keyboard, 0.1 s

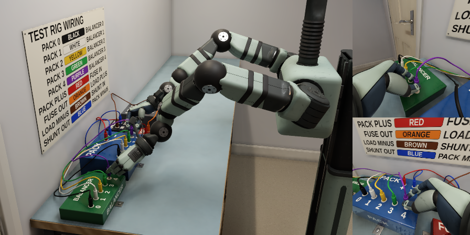R -159 570 1207, -20 68 -70, -96 0 27, 1, tips 13 30 104, 15 49 105, 6 38 53, -9 37 47. L -204 604 974, -71 68 19, 28 1 96, 2, tips 13 -28 104, 13 -48 106, 6 -37 55, -8 -35 49. Base. Camera 678, 0 40 92, 100 -1 0

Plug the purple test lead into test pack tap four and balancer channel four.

R> d1 x1 L> f1 w1 x1
